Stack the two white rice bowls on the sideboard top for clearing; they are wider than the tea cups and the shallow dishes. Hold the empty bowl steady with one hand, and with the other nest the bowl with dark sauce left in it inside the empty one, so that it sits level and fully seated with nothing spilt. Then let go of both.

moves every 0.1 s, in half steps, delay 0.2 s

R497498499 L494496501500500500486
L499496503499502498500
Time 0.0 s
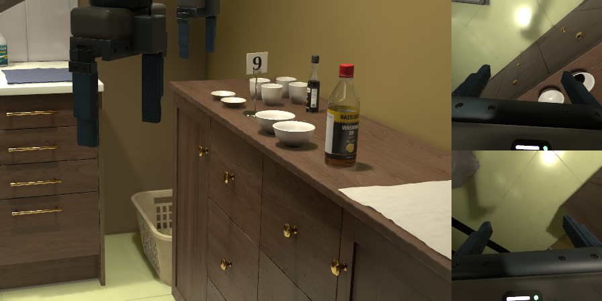C516 R473553441500600500544500590110e395528478 L487565659500600500544500590110e422472712

L502500504501506497473
L511508508501514493500
L522516511501524490460
L534526516501532486476
L544534517502540483484
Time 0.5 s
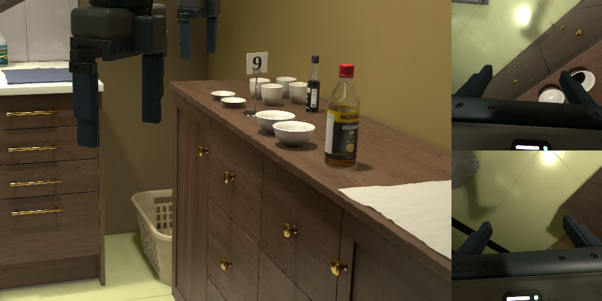C516 R473553441500600500544500590110e395528478 L488565660502600500547499588082e421477712

L552540515504544482500
L555542513506546481486
L559544509508546482500
L560546506508546482487
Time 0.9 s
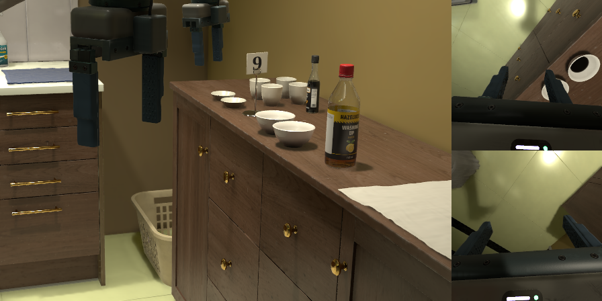C516 R473553441500600500544500590110e395528478 L496571663510600500565494576045e416494710

L561548503511546483500
L564548501511546483500
L566548500514546483500
L567548497514546483500
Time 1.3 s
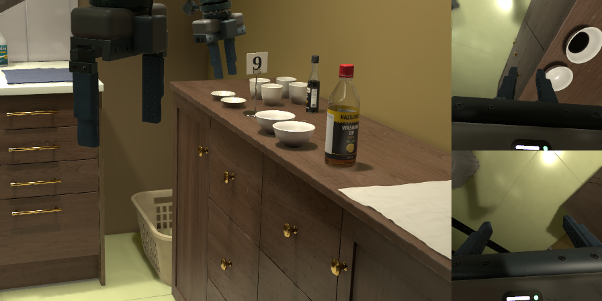C516 R473553441500600500544500590110e395528478 L505579664519598500580484557029e414511702

L566548496515546485500
L568548495515546485500
L565548494516544487500
L560546492516542487500
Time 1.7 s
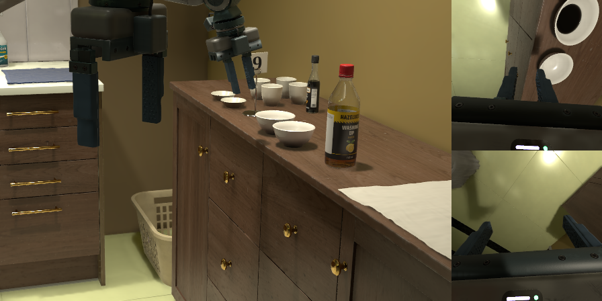C516 R473553441500600500544500590110e395528478 L516587663527596501590474535029e417523691

L547538495515534490500
L534526495511526492500
L520514498508516493500
L508506498
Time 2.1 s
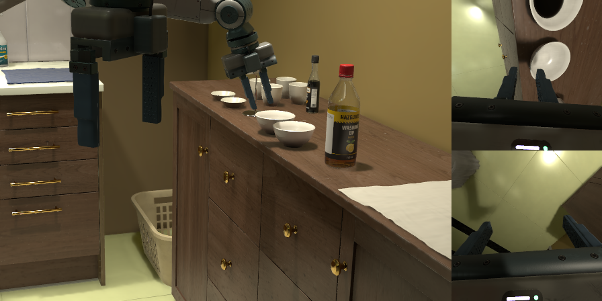C516 R473553441500600500544500590110e395528478 L526594663533594502594467512029e420531682

hold
hold
hold
hold
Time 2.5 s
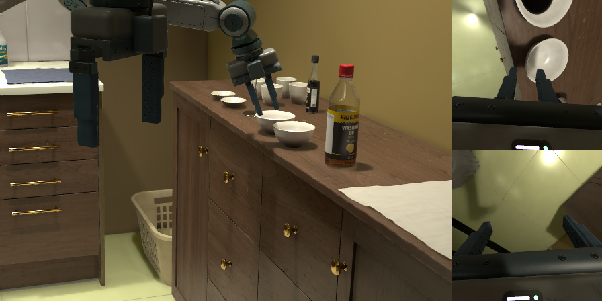C516 R473553441500600500544500590110e395528478 L528596662535594503593465507029e420532681

hold
L497494499
L495492498
hold
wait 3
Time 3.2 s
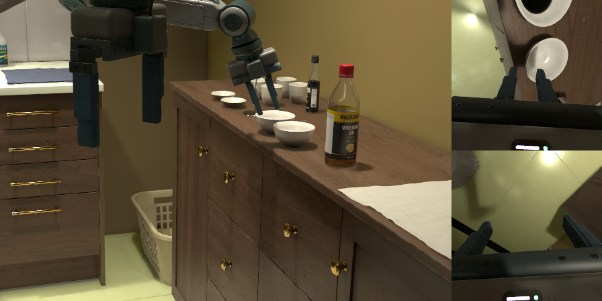C516 R473553441500600500544500590110e395528478 L527596662535594502593465507029e420531681

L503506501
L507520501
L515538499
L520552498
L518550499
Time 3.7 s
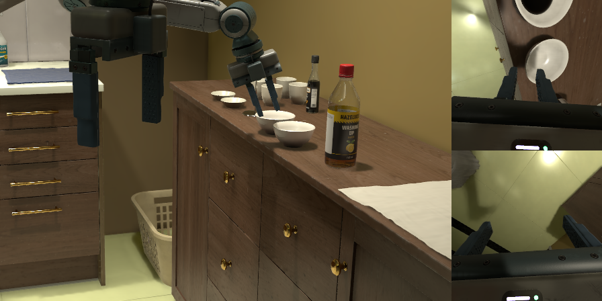C516 R473553441500600500544500590110e395528478 L529598662535594502593465507029e421533679

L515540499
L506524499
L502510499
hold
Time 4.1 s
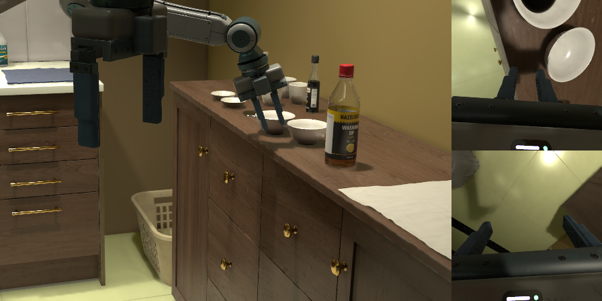C516 R473554441500600500544500590110e395528478 L532606662535594502593465507029e424536673

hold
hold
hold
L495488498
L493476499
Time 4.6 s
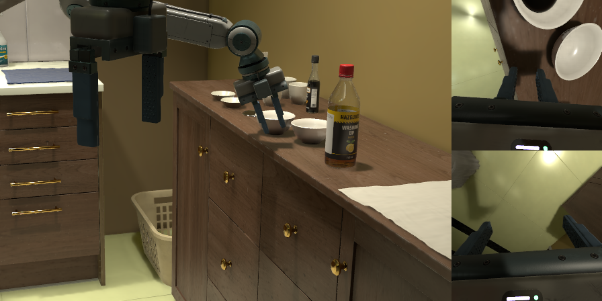C516 R473553441500600500544500590110e395528478 L532606662535594502593465507029e424536672

L499460510
L512450521
L536462537
L557482546
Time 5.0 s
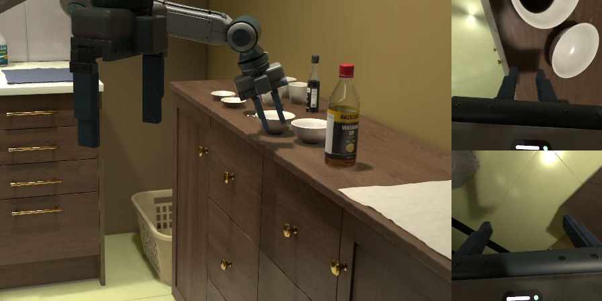C516 R473553441500600500544500590110e395528478 L532602663535594503593465507029e424534675

L561512540
L548530526
L531534510
L516528505
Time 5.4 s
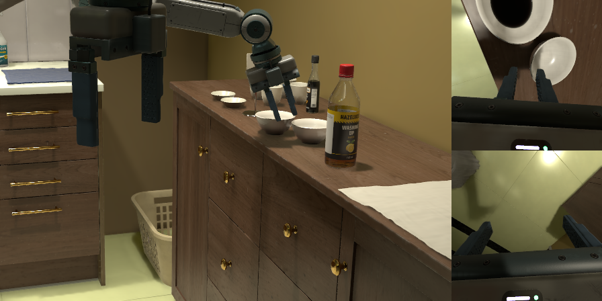C516 R473553441500600500544500590110e395528478 L541602670535594502593465507029e432532670

hold
hold
hold
L497498499
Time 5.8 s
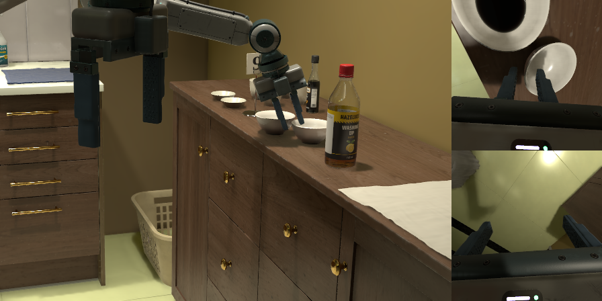C516 R473553441500600500544500590110e395528478 L543606670535594502593465507029e435532667

hold
hold
L497496499500500500472
hold
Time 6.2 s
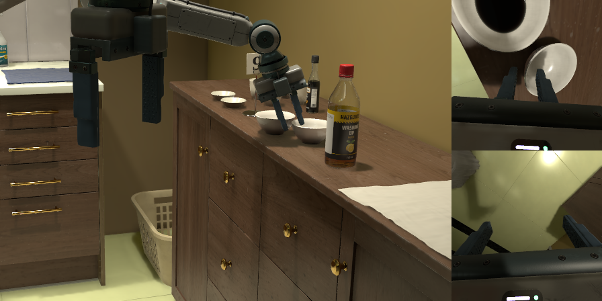C516 R473553441500600500544500590110e395528478 L543606670535594502593465507029e435532666

hold
hold
hold
hold
hold
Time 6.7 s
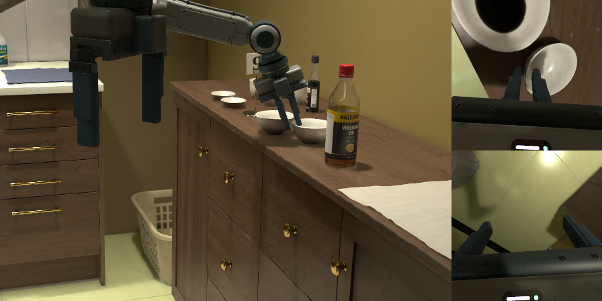C516 R473553441500600500544500590110e395528478 L543606670535594502593465507004e436532666

hold
L497494499
L497482499
L497470499
L497460499
L496458500
L497466499
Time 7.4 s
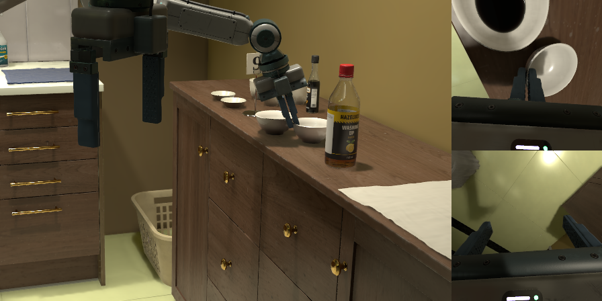C516 R473553441500600500544500590110e395528478 L543605670535594502593465507004e435531668

L497476499
hold
hold
hold
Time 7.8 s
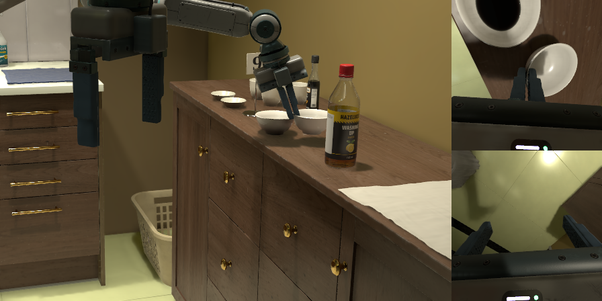C516 R473553441500600500544500590110e395528478 L543600670535594502594465507004e435531669

hold
R497502506503502501500 L492494493
R498508517508506502500 L487492484499502498500
R502520538516510505500 L476490470499504498500
R506530556524516507500 L468486454499508498500
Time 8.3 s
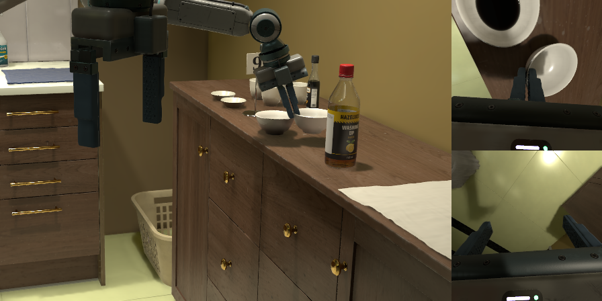C516 R473554441500600500544500590110e395528478 L543600670535594502594465507004e434531670

R506540574532522508500 L456482437502512499500
R506546586535526510500 L446480422502518499500
R505548593539528513500 L439478413500522500500
R507546596540528515500 L433478407499526498500
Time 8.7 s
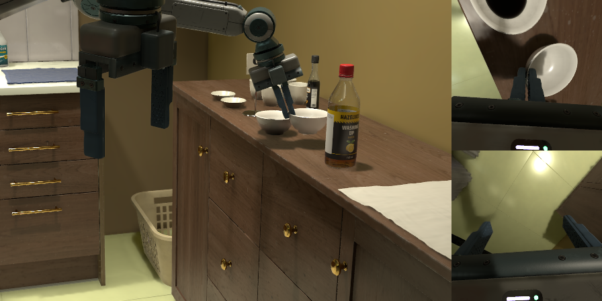C516 R474559450497599513552490585110e396527480 L538599663535594501594465503004e428533672

R506544599540528515500 L432478405499528498500
R506542599540528515500 L431478403500528500500
R505542597540526515500 L433478402500528500500
R504540596540526515500 L433478402500528500500
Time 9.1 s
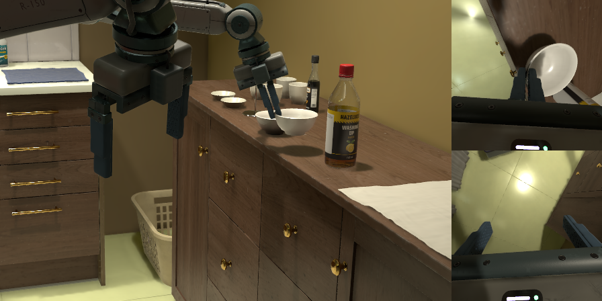C516 R476567465493594535565478573110e397528483 L528596649535593496593464490004e420537674

R505538597538528516500 L434476404499530498500
R504536598539528517500 L434476404500530500500
R504534598539528517500 L434476404500530500500
R503532597539528517500 L436478403500528500500
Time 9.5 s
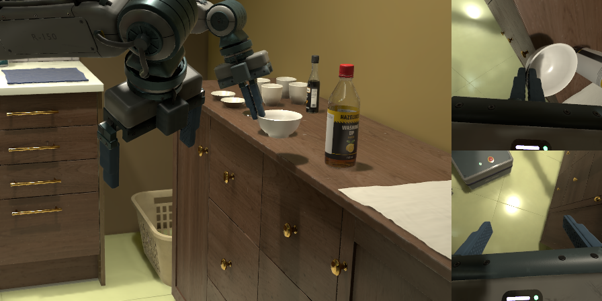C516 R477573480492583554577471557110e398528486 L518593634534594491590465476004e414540673

R504532594539528517500 L436478403497528499500
R504530594539528517500 L436478403499528498500
R504530594539528517500 L436476403499528498500
R504528594537528518500 L436476400500528500500
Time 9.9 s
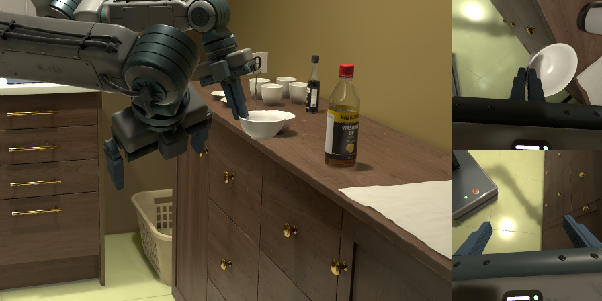C516 R479579496494569572587468538110e397530489 L509590620532594486586465462004e410546668

R504526594537528518500 L436476400500528500500
R503526592537528518500 L437478402500530500500
R504524591537528518500 L439478401499530498500
R503524589537528518500 L439478401499530498500
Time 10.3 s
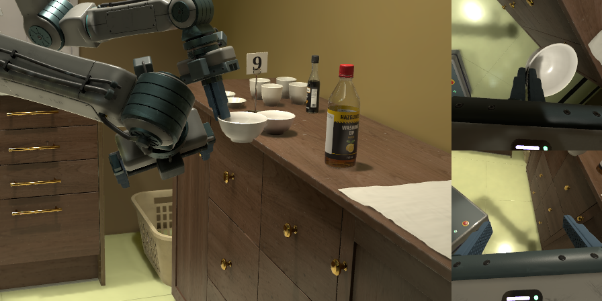C516 R480584510500553585594472518110e397532493 L499588604530594481579465449004e405552658

R503522589537530518500 L438478399499528498500
R502522590536530519500 L440478398500528500500
R502520588536530519500 L443482397500528500500
R501520586536528519500 L447488395500528500500
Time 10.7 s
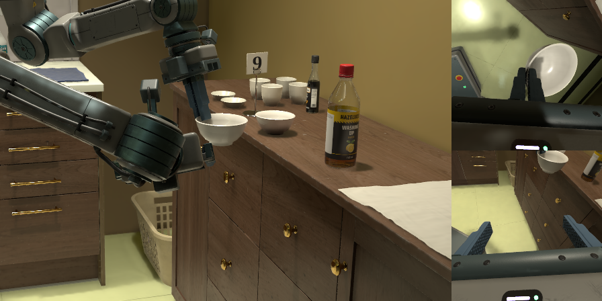C516 R481588525509535593598480498110e395535498 L490585589527594477570465437004e399558645

R503518580534526520500 L453500393498528501500
R502516574530524518500 L459508392497526499500
R499512557524520514500 L466514396497522499500
R497508540516516509500 L471514402499516498500
